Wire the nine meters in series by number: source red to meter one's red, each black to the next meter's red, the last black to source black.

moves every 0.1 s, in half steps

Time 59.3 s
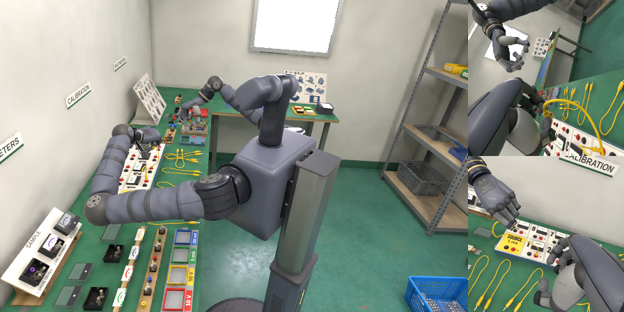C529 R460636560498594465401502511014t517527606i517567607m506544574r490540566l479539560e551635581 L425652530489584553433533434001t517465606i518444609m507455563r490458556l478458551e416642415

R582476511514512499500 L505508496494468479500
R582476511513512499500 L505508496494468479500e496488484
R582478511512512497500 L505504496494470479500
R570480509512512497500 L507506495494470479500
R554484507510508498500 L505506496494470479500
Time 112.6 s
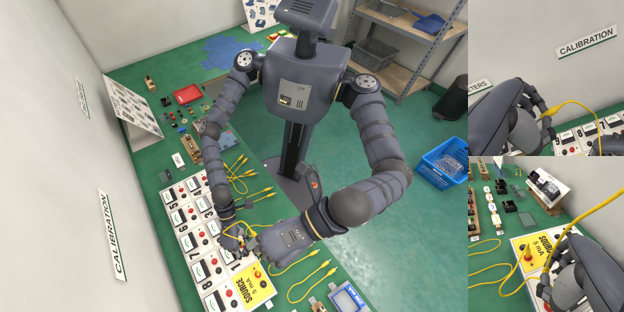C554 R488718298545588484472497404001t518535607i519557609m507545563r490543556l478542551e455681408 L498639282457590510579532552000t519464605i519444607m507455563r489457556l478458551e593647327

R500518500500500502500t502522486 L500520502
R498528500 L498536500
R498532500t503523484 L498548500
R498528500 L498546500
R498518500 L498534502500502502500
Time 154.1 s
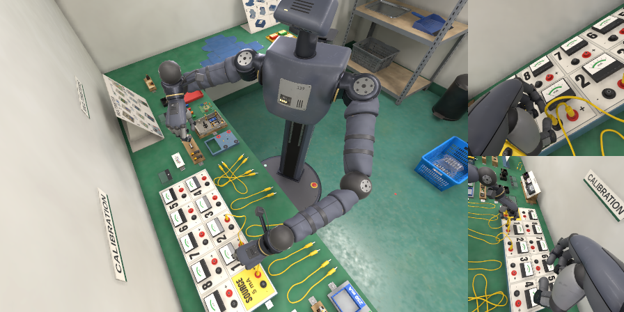C554 R445654381521598497486500401012t518528606i517566608m506543574r490541566l479539560e419660464 L487725297491598519591500542001t518465606i518441608m506457574r490460566l478461559e583679337

Li501505500
Li501505500
Lt500503500i500505500
Lt500504500i500505499
Li501505499
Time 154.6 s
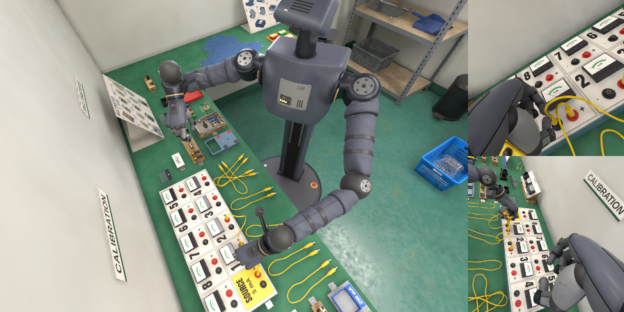C554 R445654381521598497486500401012t518528606i517566608m506543574r490541566l479539560e419660464 L487725297491598519591500542000t518466606i519447608m506457574r490460566l478461559e583679337

Li501505498
Lt500499499i500501499
Lt500494498i500503498m500499498r500500499l501500499
Lt501491497i501505497m501500497r500500497l501500497
Lt501495498i501503498
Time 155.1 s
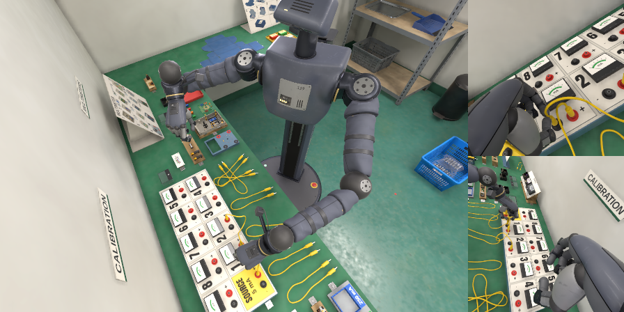C554 R445654381521598497486500401012t518528606i517566608m506543574r490541566l479539560e419659464 L487725297491598519591500542000t518466606i519450607m506457573r490460565l479461559e583679337

Lt501495498i501504497m500500497r500500497
Lt500495498i500505497m500500497r500500497l501500498
L502504502m500500497l501499498
L502508502m500500497r500500497l500499498
L502516500t501494498m500500497r500500497l500500498
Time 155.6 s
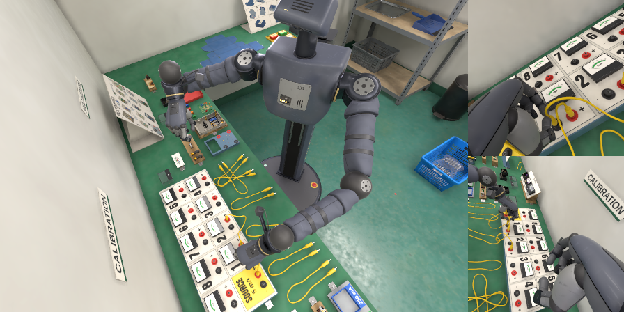C554 R445654382521598497486500401012t518528606i517566608m506543574r490541566l479539560e419659464 L487725298491598519591500542000t517465606i519449608m507457568r490460561l479460555e583679337

L500520500t501494497i501506496m500500497l500500498
L500522500t501493497i502507496m500500497r500499498l500499498
L502524502t501492496i502508495m500500497r500499498l500499498
L502528502m500499498
L502532504i501509495m500499498r499499499l500499499
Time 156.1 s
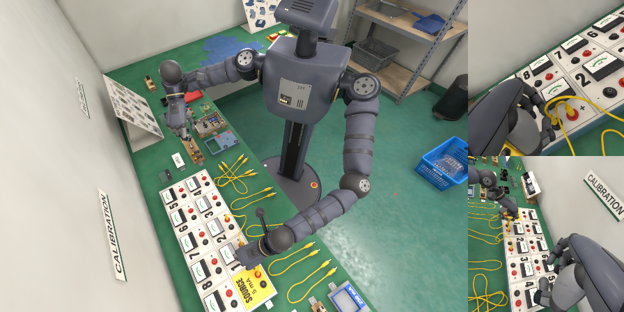C554 R446654382521598497486500401012t518528606i517566608m506543574r490541566l479539560e419659464 L487726297490598519591501542000t518465606i519448607m507457564r490459557l479459552e582680337

L502536502
L502540504m500499499r499499499
L502538504
L501534506
Lr500498499
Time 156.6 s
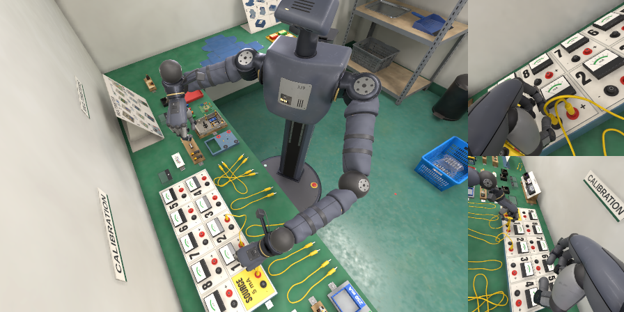C554 R446653382520598497486499401012t518528606i517566608m506543574r490541566l479539560e419659464 L487728297490598518591502542000t518465605i520448607m507455562r490458556l478458551e582681338

hold
hold
L501518506
L501504506t500494498i500507497
L499502506t500498499i500503499
L499500506t500501499i500499499
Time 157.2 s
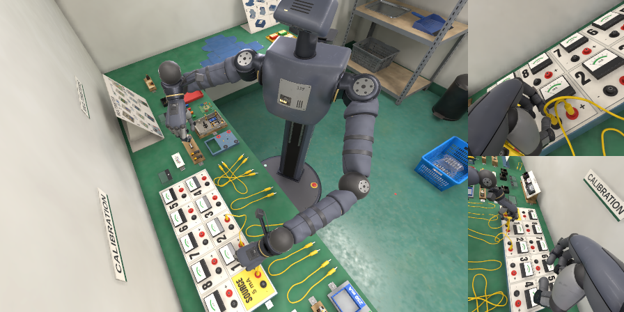C554 R445654381521598497486500401012t518528606i517566608m506543574r490541566l479539560e419660464 L487728297491598519591500542000t517465606i519448607m507455562r490457556l478458551e582680337

Lt501503500i501498500
L500496502t501504500i500496500
L503492492t500505501i500495500
L508484483t499512500i499485500m500501505r500502504l501502502
L512468475t498516504i497478500m500502507r500501503l501503503
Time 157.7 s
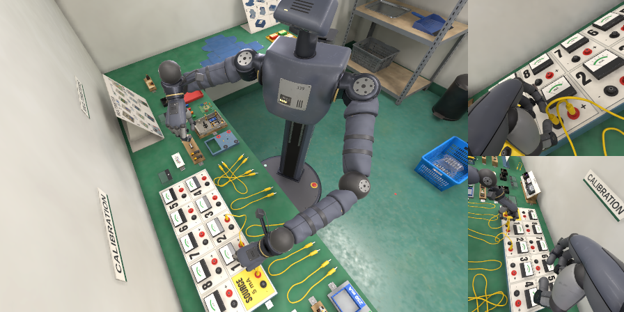C554 R445654382521598497486500401012t518528606i517566608m506543574r490541566l479539560e419659464 L487727297491598519591500542006t518470605i520443607m507455562r490457556l478458551e582679337

L515448469t497518512i496473513m500501508r500502507l501502506
L515424471t499520518i497479518m500500506r500500504l500501505e506458480
L512408477t502514514m500500505r500501503e506452478
L508408483t500509507i499494506r500500502l500500503e502456482
L505420486r500500502e497462486
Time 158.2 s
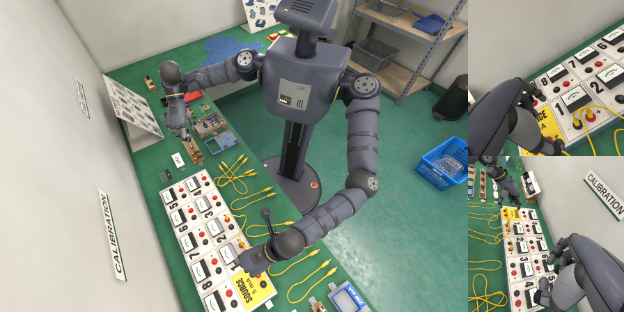C554 R445654381521598497486500401012t518528606i517566608m506543574r490541566l479539560e419660464 L491707289491598519591500542049t517497624i516411625m507457573r490459563l478461558e583670332

L503440492t499501500r500500502e497470490
L502458496r500500502
L500470498t499500500
L500476500t499500500r500501501
L500478502
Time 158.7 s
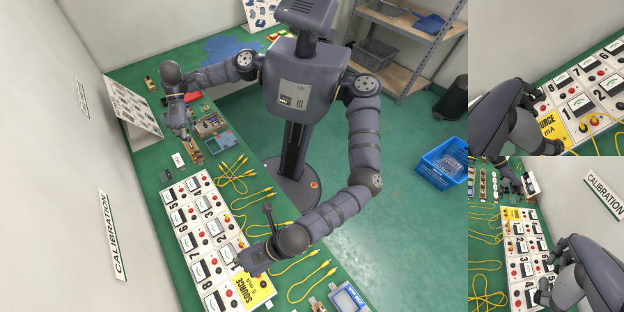C554 R445654381521598497486500401012t518528606i517566608m506543574r490541566l479539560e419660464 L491695288491598519591500542050t515498624i515409626m507457574r490459566l478461560e583664331

L500478500
L500478500
L500480500
L500478500
L500478500
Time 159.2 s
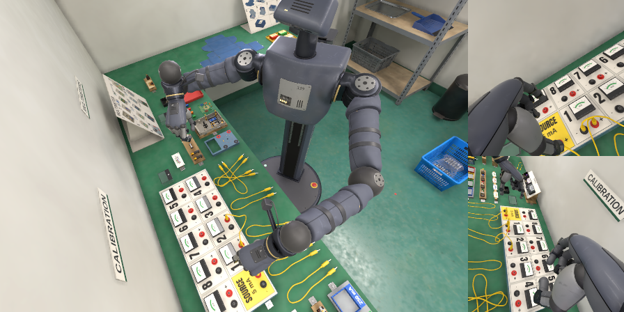C554 R445654381521598497486500401012t518528606i517566608m506543574r490541566l479539560e419660464 L491690288491598519591500542050t515498624i515409626m507457574r490460566l478461560e582661330

L500478500
L502476502
L511470507500498500500
L525462512500494500500
L546450522500488500500
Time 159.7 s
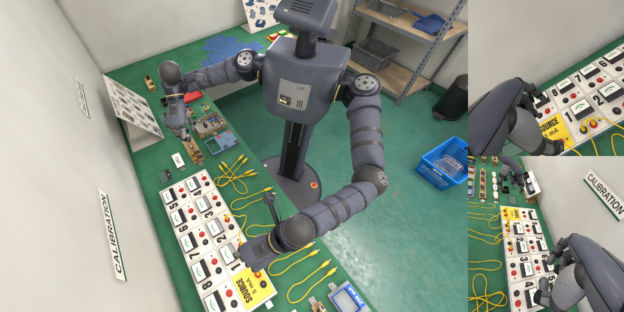C554 R445654381521598497486500401012t518528606i517566608m506543574r490541566l479539560e419660464 L494682289491598519590500543050t515498624i515409626m507457574r490460566l478461560e585659329

L563442532500484500500t500499499i500502498
L577444539500486500500t501493494i500510486e583488493
L582450545502488500500t501488485i501512482
L588456548502490500500t501489484i502510485
L590462548502494500500t501490488i502509494
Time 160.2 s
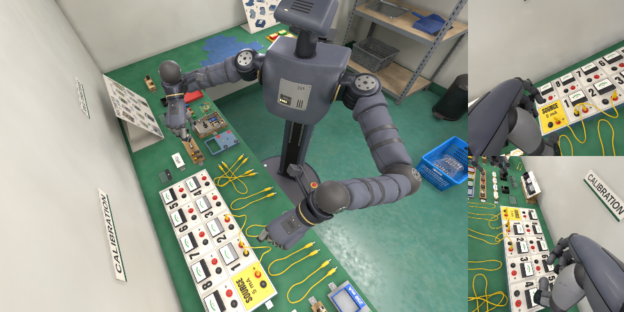C554 R445654381521598497486500401012t518528606i517566608m506543574r490541566l479539560e419660464 L511669298488598517584501554034t516487615i515421611m507457574r490460566l479461560e607657328

L592466548502496498500t501489495i501511499
L594466549502494498500t501490498i501510500
L594464549502494498500t501491499i501505500
L592464548502494500500t499502499i500501499
L588466546500496500500t499502499i500503498m500500499r500500499l500500499
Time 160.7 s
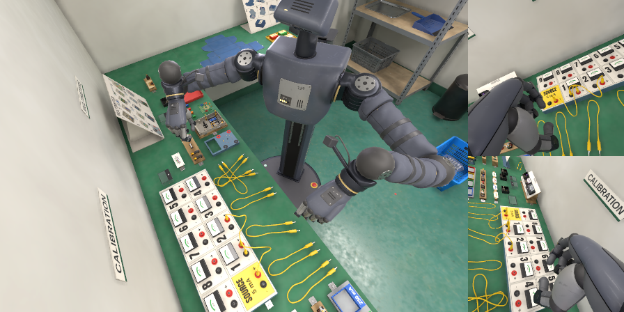C554 R445654381521598497486500401012t518528606i517566608m506543574r490541566l479539560e419660464 L538659313487598516580501559014t517474606i518433608m507457574r490460566l479461560e630654334

L580470543500496498500t500501500i500501500m500500501r500500501l501500500e575474535
L561476534502496498500t501498500
L540484522t501496500i500500501r500500501l500500501
L519492510t500499500i500502500m499500500
L506498503t500496499i501505498m500500498r500500498l500500498
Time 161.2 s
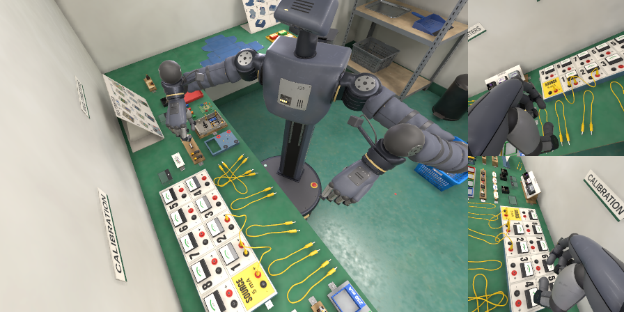C554 R446654382521598497486500401012t518528606i517566608m506543574r490541566l479539560e419660464 L552653320487598516579500562013t517473606i518435608m506457575r490460566l478461560e643650341

Lt500499500i500501500m500500499r500500499l501500500
Lt500499500i500499500
L500500500500498500500t500501501i499496501m500500501r500500501l500500501
L502502496500494500500
L503506494500488498500
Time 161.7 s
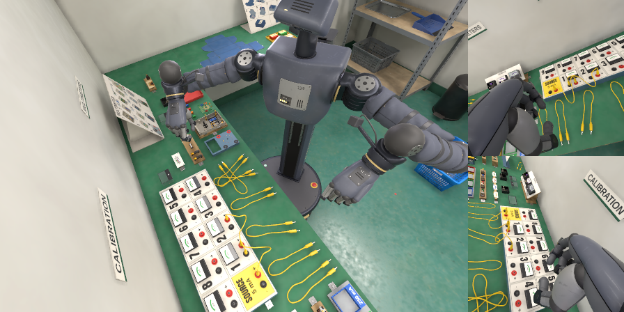C554 R445654381521598497486500401012t518528606i517566608m506543574r490541566l479539560e419660464 L552653320487598516578500563012t517472606i517434608m506457574r490460566l479461560e644650341

L503512490500480498500
L505516486500470498500
L508520483500466496500
L508522483501464494500
L506522482501462494500
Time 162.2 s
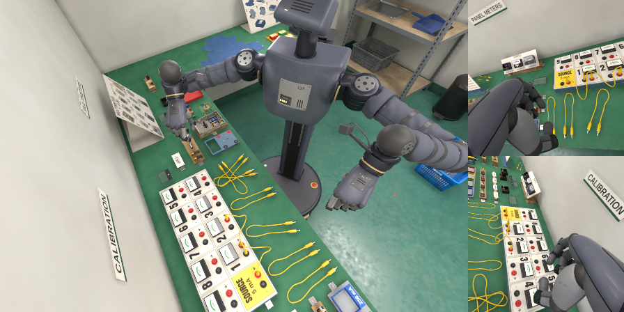C554 R445654381521598497486500401012t518528606i517566608m506543574r490541566l479539560e419660464 L554657316486598514561498579013t517473607i517433608m506457574r490460566l478461560e644650341

L506520482500462496500
L506520482500462496500
L508522483500464496500
L506520482501464494500
L506520482501462494500
